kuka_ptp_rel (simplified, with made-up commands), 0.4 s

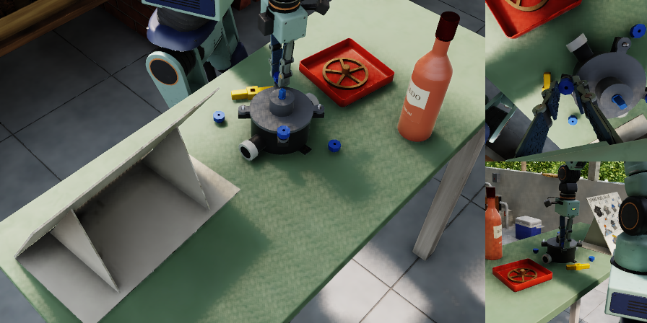R joints 52 17 10 126 -5 38 -85, 307 -254 107, 0 0 -100, 72 -69 0, 25. Torso joints 432. Camera 590 -1219 992, -23 60 -77, 93 36 0

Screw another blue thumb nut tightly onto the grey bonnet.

PTP_REL {A1 -6.08, A2 -0.26, A3 -6.69, A4 0.04, A5 2.86, A6 -0.22, A7 43.76}
GRIP(19.4)
